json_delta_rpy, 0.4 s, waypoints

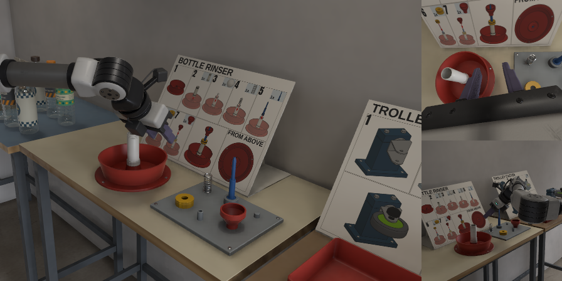R 674 291 943, 57 40 -72, 57 -82 -1, 40. Base. Camera 372 -564 1287, 42 83 -36, 90 -43 5

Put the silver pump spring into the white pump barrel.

{"arm": {"position": {"x": 70.8, "y": -76.1, "z": -56.6}, "rotation": {"roll": 0.8, "pitch": -1.1, "yaw": -11.5}}}
